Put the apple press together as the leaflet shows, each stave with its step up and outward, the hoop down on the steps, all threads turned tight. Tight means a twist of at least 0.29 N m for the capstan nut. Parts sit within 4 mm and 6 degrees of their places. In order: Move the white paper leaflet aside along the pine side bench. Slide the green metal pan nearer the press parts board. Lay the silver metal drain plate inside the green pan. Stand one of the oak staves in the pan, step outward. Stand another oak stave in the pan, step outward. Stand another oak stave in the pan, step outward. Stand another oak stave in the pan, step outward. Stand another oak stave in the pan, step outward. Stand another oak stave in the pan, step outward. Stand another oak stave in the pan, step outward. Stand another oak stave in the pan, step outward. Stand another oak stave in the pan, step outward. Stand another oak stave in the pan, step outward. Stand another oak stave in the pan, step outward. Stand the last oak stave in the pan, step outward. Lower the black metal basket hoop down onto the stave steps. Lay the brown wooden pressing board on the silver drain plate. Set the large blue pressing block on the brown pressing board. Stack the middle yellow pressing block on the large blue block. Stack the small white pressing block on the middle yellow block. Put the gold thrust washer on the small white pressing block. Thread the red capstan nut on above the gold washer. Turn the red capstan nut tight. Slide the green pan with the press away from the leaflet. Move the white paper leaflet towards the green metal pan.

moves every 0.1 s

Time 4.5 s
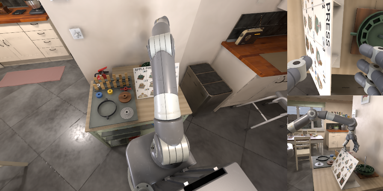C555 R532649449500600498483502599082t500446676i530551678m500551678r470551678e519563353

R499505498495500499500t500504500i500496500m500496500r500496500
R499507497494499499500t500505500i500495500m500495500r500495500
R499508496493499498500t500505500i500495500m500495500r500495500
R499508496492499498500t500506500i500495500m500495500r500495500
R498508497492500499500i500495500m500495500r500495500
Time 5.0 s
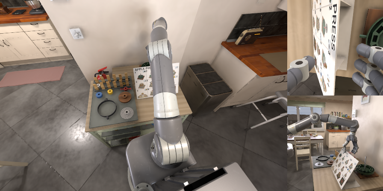C555 R531653447503599486482515597070t500452676i530545678m500545678r470545678e519571358

R499509496493500499500t500506500i500494500m500494500r500494500
R500511495496500499500t500507500i500499500m500499500r500499500
R500514495498500500500t500505500i500498500m500498500r500498500
R500515495499500500500i500496500m500496500r500496500
R501516495t500506500i500488500m500488500r500488500
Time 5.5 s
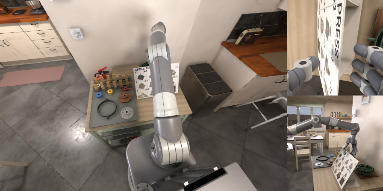C555 R531660444504598480483521596059t500458676i530540678m500540678r470540678e519577361

R500514496t500511500i500488500m500488500r500488500
R500511496t500502500i500499500m500499500r500499500
R501507498t500508499i500499500m500499500r500499500
R501502499t500504500i500497500m500497500r500497500
Rt500505499i500496500m500496500r500496500
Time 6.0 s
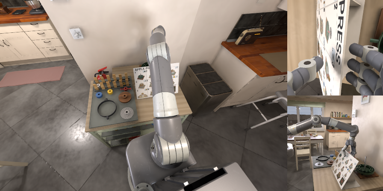C555 R531665443504598480483520596041t500467676i530532678m500532678r470532678e518576361

Rt500509498i500494499m500494499r500494499
Rt500505500i500495500m500495500r500495500
Ri500495500m500495500r500495500
Rt500502501i500496500m500496500r500496500
Rt500503501i500496500m500496500r500496500
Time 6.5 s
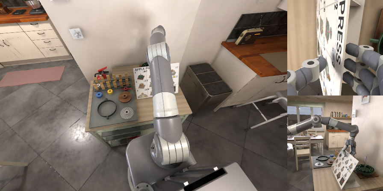C555 R531665443504598480483520596029t500473676i530525678m500525678r470525678e518576361

Rt500504500i500496500m500496500r500496500
Rt500504500i500496500m500496500r500496500
Rt500505500i500496500m500496500r500496500
Rt500505500i500496500m500496500r500496500
Rt500504500i500496500m500496500r500496500
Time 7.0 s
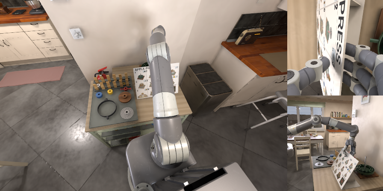C555 R531665443504598480483520596017t500479676i530520678m500520678r470520678e518576361

Rt500505500i500496500m500496500r500496500
Rt500505500i500496500m500496500r500496500
Ri500496500m500496500r500496500
Rt500505500i500496500m500496500r500496500
Rt500504500i500496500m500496500r500496500
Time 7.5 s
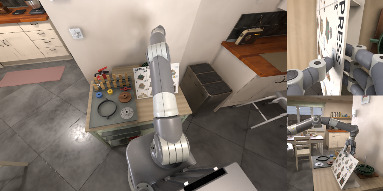C555 R531665443504598480483520596006t500485676i530514678m500514678r470514678e518576361

Rt500504500i500496500m500496500r500496500
Rt500505500i500496500m500496500r500496500
Rt500499500i500495500m500495500r500495500
Rt500499500i500495500m500499500r500499500
Rt500504498i500499499m500499499r500498499
Rt500511495i500498498m500497498r500497498
Rt500516493i500496497m500494497r500494497
Ri500494497
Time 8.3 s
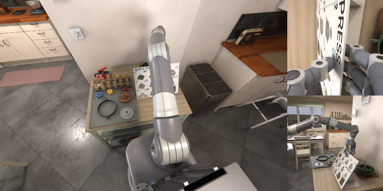C555 R531665443504598480483521596000t500488675i530510678m500510678r470510678e518576361

hold
hold
hold
R500499498
R501498496
R501497495
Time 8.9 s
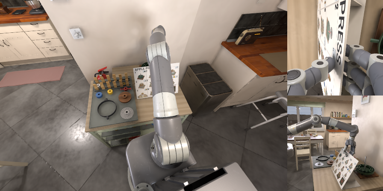C555 R531664442504598480483521596000t500489675i530510678m500510678r470510678e518575360

R501497495
R501497495
R501497495
R500497495
R500497495
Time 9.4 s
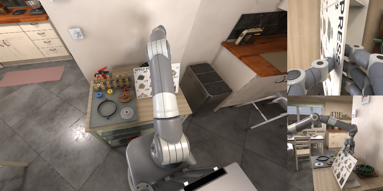C555 R532663439504598480483520596000t500489675i530510677m500510677r470510678e518571358

R501497495
R501497494
R501497495
R501497496
hold
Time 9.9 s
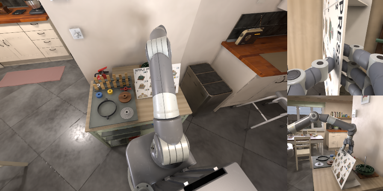C555 R532662437504598480483520596000t500488675i530510677m500510677r470510677e517568356

R500499499
hold
hold
R501498496
R502496491
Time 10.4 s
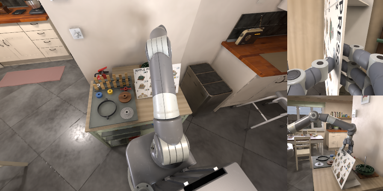C555 R532661435504598480483520596000t500489675i530510677m500510677r470510677e517567355

R503492484
R504488478
R505484474e495474480
R505482471
R505485465
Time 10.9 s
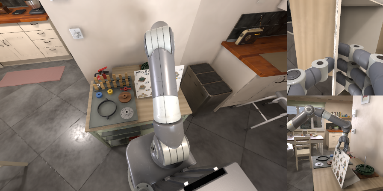C555 R535654422504598481483520596000t500488675i530510677m500510677r470510677e516554346

R507489460
R508492457
R508493456
R508495456
R509498456
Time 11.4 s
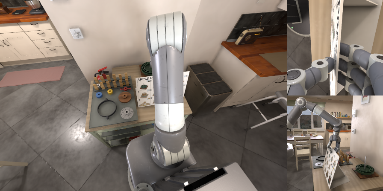C555 R539651398504598481483520597000t500488675i530510677m500510677r470510677e517538328

R509502456
R508504457
R506504462
R505503469
R504502479
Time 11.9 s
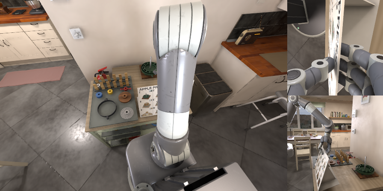C555 R543653378504598481483520596000t500488675i530510677m500510677r470510677e520529314

R502501488
R501500495
R500499499
hold
hold
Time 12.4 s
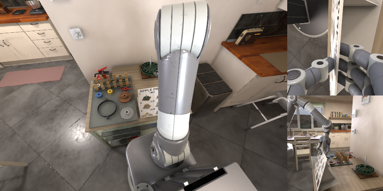C555 R543654376504598480483520596000t500488675i530510677m500510677r470510677e520528311

R500503501
R500507503
R499509505
R498510507
R498508511
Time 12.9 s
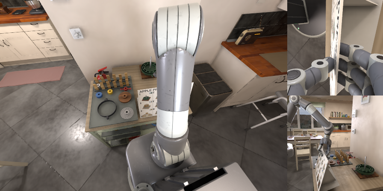C555 R543658378504598480483521596000t500488675i530510677m500510677r470510677e520530316

R497507516
R497506519
R497507518
R497507516
R497506513
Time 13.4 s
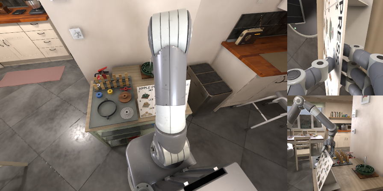C555 R541662388504598480483521596000t500489675i530510677m500510677r470510677e518535324

R498506511
R498506510
R499505508
R499504507
Rt500512495i500493497m500493497r500493497
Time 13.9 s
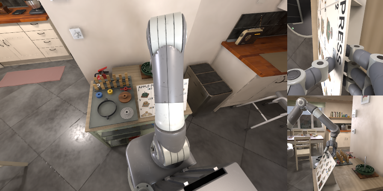C555 R540664393504598480483521596000t500489675i530510677m500510678r470510678e517538329

hold
hold
Rt500506498i500496499m500496499r500496499
R500501500t500500499i500499500m500499500r500499500
Rt500498500i500502500m500502500r500502500
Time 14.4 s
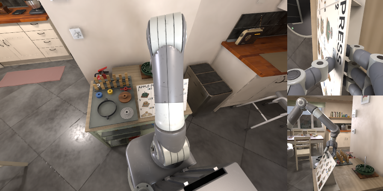C555 R540665393504598480483521596000t500488675i530511678m500511678r470511678e517539329

Rt500497500i500503500m500503500r500503500
Rt500497500i500504500m500504500r500504500
Rt500491500i500508500m500508500r500508500
Rt500491500i500508500m500508500r500508500
hold
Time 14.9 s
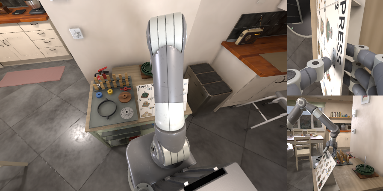C555 R540665393504598480483520596016t500480675i530519678m500519678r470519678e517539329

hold
Rt500498501
R500497501t500497501i500502500m500502500r500502500
R500492503
R499485505t500495500i500505500m500505500r500505500
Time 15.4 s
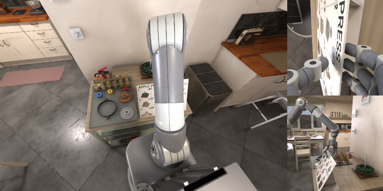C555 R540662393504598480483520596023t500476676i530522678m500522678r470522678e517538329

R498477508i500504500m500504500r500504500
R498471512501500500500t500493500i500506500m500506500r500506500
R498470514504500501500t500495500
R497471515506500501500t500493500i500506500m500506500r500506500
R497472516508500501500i500505500m500505500r500505500
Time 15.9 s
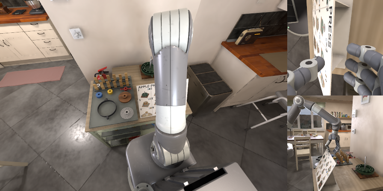C555 R539647401503599487482513598039t500468676i530530678m500530678r470530678e518535324

R497477514508500502500t500496500i500505500m500505500r500505500
R499484510506500501500
R500491505503500501500
R499497502t500499500
hold
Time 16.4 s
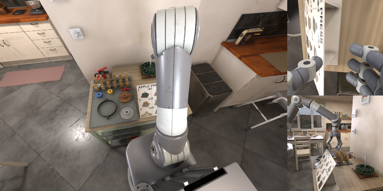C555 R538641405501600494482506598045t500465676i530534678m500534678r470534678e519532320

hold
hold
B496500504
B486500514
B471499529
R500498497 B458498543
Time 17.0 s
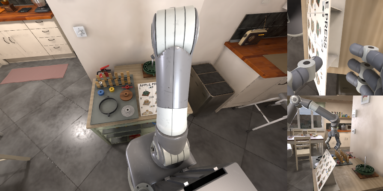C555 R538641404501600494482506598046t500465676i530534678m500534678r470534678e520532319

R499498497 B449498552
B444497556
B443497557
B447497552
B456498543
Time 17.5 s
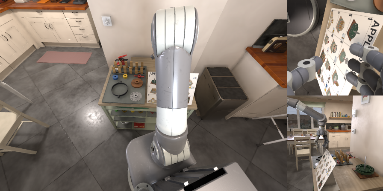C555 R538640405501600494482506598046t500465676i530534678m500534678r470534678e519532320

B468499532
B483499517
B499500509
R501501502 B514500517
R500502502 B528501536
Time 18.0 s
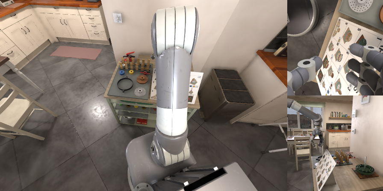C555 R538640405501600495482505598046t500465676i530534678m500534678r470534678e519532320

R497501502 B540502552
B547502560
B548502561
B545502558
R500499498 B537502548
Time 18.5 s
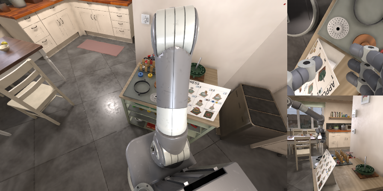C555 R538641405501600494482506598046t500465676i530534678m500534678r470534678e519532319

B524501532
R502499498 B511500512
B508500492
R503499498 B516500474
R501501502 B528499458
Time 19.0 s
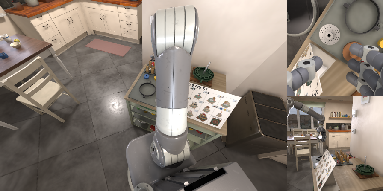C555 R538640405501600495482505598046t500464676i530534678m500534678r470534678e519532321

R500502504 B538498445
R502501502 B545498438
B547498436
B545498436
B541498442
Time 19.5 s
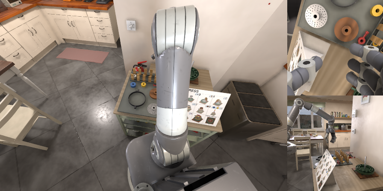C555 R539641405501600494482506598046t500465676i530534678m500534678r470534678e520532319

B533499453
B522499468
R499499498 B510500485
R499498497
R498499498
